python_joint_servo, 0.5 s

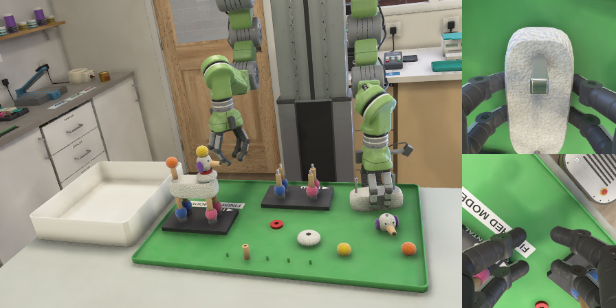R joints -5 -30 63 81 118 150 -12, 411 -170 131, 0 0 -100, -71 71 0, 22, tips 19 -19 146, 18 19 147, -18 19 146, -18 -19 146. L joints 6 -13 37 78 46 -128 -125, 449 232 35, 0 -1 -100, 97 25 -1, 52, tips 18 33 146, 18 -35 147, -18 -34 146, -18 33 146. Torso joints 835. Base. Camera 1502 264 647, -85 -34 -40, -31 94 -15
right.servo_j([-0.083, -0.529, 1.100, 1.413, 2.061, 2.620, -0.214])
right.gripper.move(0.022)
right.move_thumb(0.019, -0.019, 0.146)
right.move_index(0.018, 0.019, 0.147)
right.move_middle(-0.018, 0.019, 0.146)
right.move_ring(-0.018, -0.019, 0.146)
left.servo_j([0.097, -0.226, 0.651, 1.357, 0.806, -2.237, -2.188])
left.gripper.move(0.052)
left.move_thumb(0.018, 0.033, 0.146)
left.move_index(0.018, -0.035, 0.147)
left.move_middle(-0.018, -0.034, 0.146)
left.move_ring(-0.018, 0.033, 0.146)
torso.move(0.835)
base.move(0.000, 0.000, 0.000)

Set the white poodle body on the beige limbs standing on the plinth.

right.servo_j([-0.083, -0.528, 1.100, 1.413, 2.061, 2.619, -0.214])
left.servo_j([0.041, -0.205, 0.742, 1.316, 0.887, -2.359, -2.081])
left.gripper.move(0.036)
left.move_thumb(0.018, 0.010, 0.139)
left.move_index(0.018, 0.000, 0.135)
left.move_middle(-0.018, 0.000, 0.135)
left.move_ring(-0.018, 0.000, 0.135)
